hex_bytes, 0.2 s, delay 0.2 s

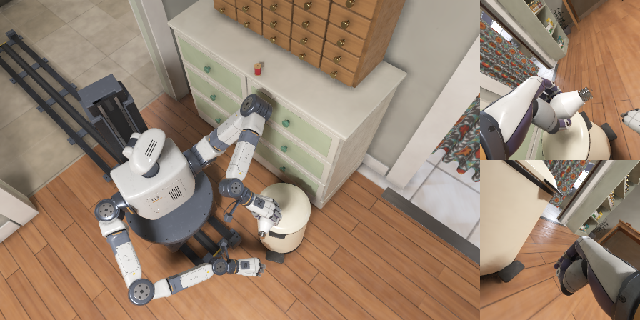R -24 1602 363, 41 91 6, 91 -41 1, 0, tips 21 44 81, 17 48 125, 6 44 74, -10 40 66, -22 39 59. L 17 1269 461, 18 98 -5, -93 18 33, 50, tips 15 -13 125, 21 -80 125, 4 -76 125, -12 -72 122, -28 -74 109. Base. Camera 1836, -6 86 50, 100 7 0

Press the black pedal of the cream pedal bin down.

7FC7F581A800800800FFF8008008008008008008008008008008008008008008007F980E81D800800800A21800800800800800800800800800800800800800800800800800800
